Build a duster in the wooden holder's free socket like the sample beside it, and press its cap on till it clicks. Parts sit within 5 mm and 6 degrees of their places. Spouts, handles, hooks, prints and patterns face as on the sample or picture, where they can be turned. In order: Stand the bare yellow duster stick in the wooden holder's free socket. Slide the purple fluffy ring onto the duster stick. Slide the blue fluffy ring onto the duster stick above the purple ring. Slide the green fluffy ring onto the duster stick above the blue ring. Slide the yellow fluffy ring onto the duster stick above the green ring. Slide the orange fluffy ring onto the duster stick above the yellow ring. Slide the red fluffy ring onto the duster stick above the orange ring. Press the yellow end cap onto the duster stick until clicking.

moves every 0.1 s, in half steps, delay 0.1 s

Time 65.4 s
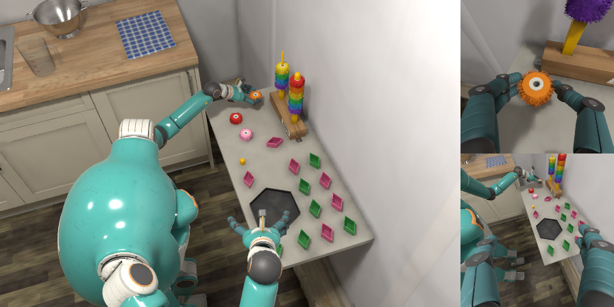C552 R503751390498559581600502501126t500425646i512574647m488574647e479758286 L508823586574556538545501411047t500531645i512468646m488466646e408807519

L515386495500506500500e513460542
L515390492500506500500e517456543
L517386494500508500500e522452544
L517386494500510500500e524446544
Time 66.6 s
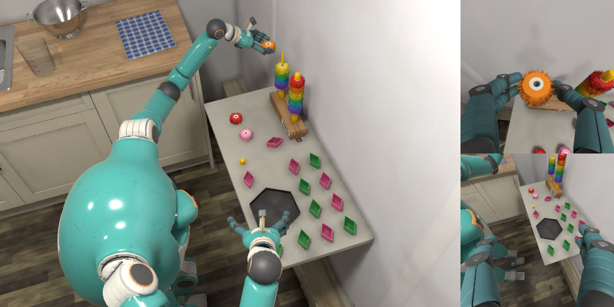C552 R503751390498559581600502501126t500425646i512574647m488574647e479758286 L525755582579556525530501405046t500531645i512468646m488466646e430770541

L554512501
L528520499
L511516500
L503512500
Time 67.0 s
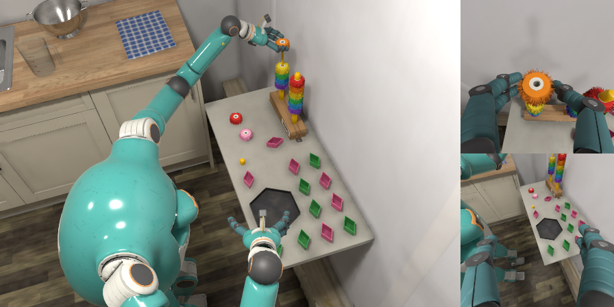C552 R503751390498559581600502501126t500425646i512574647m488574647e479758286 L535757582579556525529502404046t500531645i512468646m488466646e435769540

hold
hold
hold
L500508503496500502500
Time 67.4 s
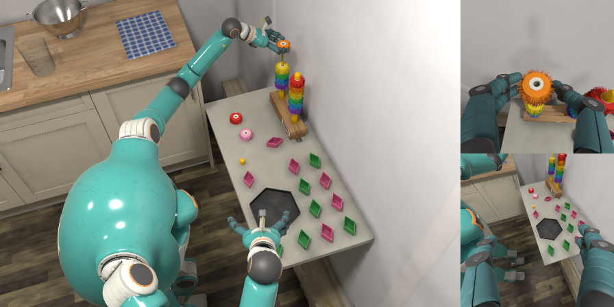C552 R503751390498559581600502501126t500425646i512574647m488574647e479758286 L535758582580555525529502404046t500531645i512468646m488466646e435770540

L500518506494500503500
L500528503
L500538500499500501500
L500556500e494536489
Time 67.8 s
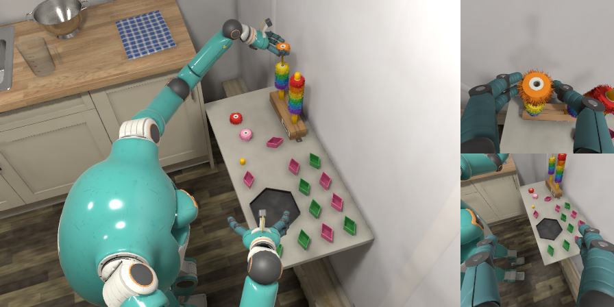C552 R503751390498559581600502501126t500425646i512574647m488574647e479758286 L535764582579557523529500404046t500531645i512468646m488466646e434772540

L500570500t500483496i500514497m500512498
L500566500t500494499i500505499m500504499
L500548500t500501500i500499500m500499500
L500530500t500502500i500498500m500498500
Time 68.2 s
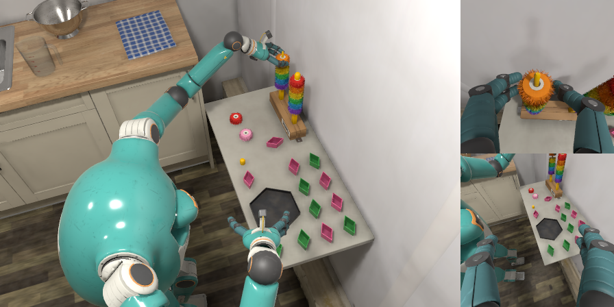C552 R503751390498559581600502501126t500425646i512574647m488574647e479758286 L535777582579557523529499404049t500532645i512467646m488466646e432779537

L500516500t500503500i500497500m500497500
L500506500t500504500i500496500m500496500
Lt500508500i500494500m500494500
Lt500506500m500496500
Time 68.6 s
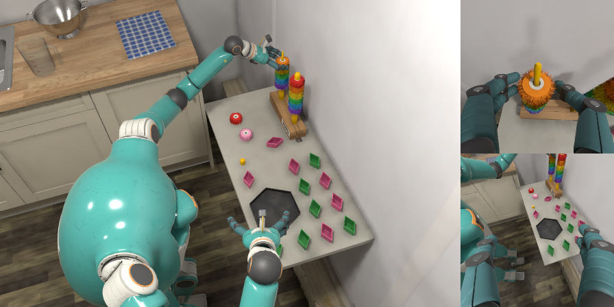C552 R503751390498559581600502501126t500425646i512574647m488574647e479758286 L535779582579557523529500404057t500537645i512463646m488462646e431780537

Lm500498500
L499500499
L487498496
L471496493
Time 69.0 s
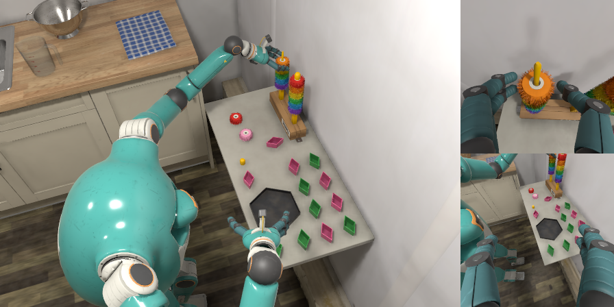C552 R503751390498559581600502501126t500425646i512574647m488574647e479758286 L534779582579557523529500404063t500541645i512460646m488460646e430780537

L446494485500498500500e455518499
L421498476e435528494
L411518470500494503500e422540485
L411544467500490503500e418550473
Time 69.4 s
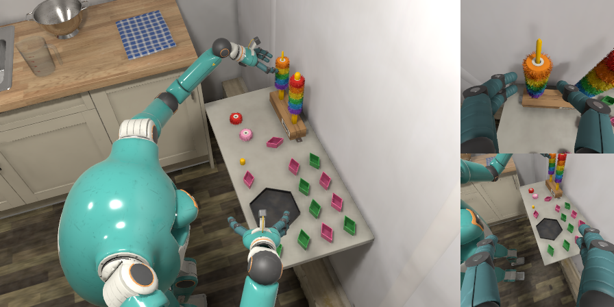C552 R503751390498559581600502501126t500425646i512574647m488574647e479758286 L519780577578558525531500405063t500541645i512460646m488460646e417786536

L418566465497488503500e419558461
L424576465497488503500e423558451
L428578466500488503500e427556443
L428582466500488503500e428552439
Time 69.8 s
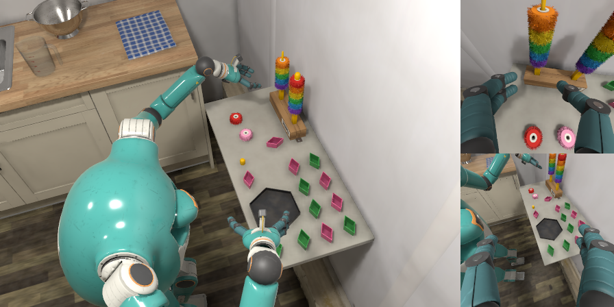C552 R503751390498559581600502501126t500425646i512574647m488574647e479758286 L502794570574559532539500408063t500541645i512460646m488460646e401799526

L428582466497488503500e428548433
L431580466499490501500e433542428
L436580469500490503500
L444580472500488503500
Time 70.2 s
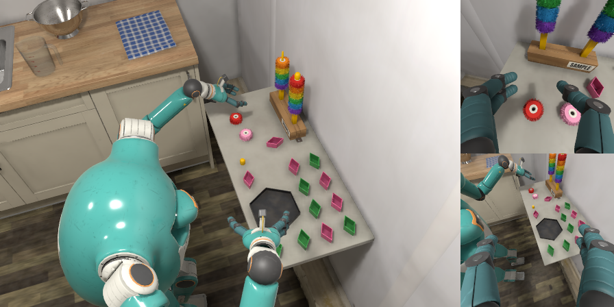C552 R503751390498559581600502501126t500425646i512574647m488574647e479758286 L487812563570560538547500412063t500541645i512460646m488460646e386808510

L461568480499490501500
L477554490499492501500
L491538498
L500526500499496501500
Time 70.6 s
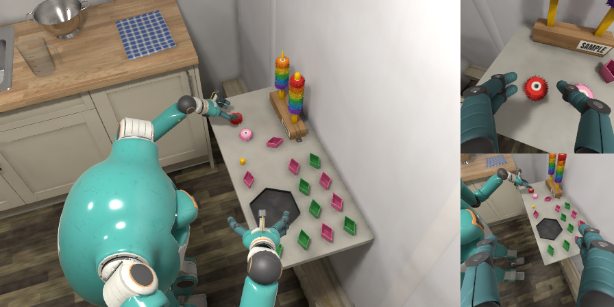C552 R503751390498559581600502501126t500425646i512574647m488574647e479758286 L481824561568561541552500415063t500541645i512460646m488460646e381812501

L501516501
L501512501
L501506501
hold
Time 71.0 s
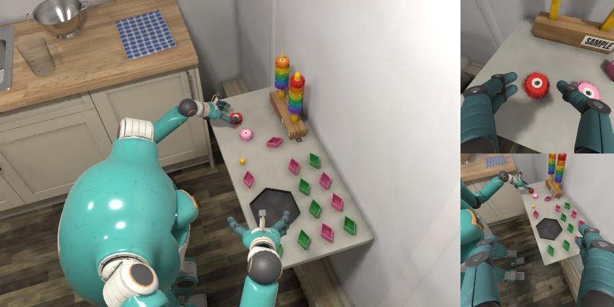C552 R503751390498559581600502501126t500425646i512574647m488574647e479758286 L481826561567562542553500415063t500541645i512460646m488460646e381813500

hold
hold
L507510504
L514522508
L516536509e519512491
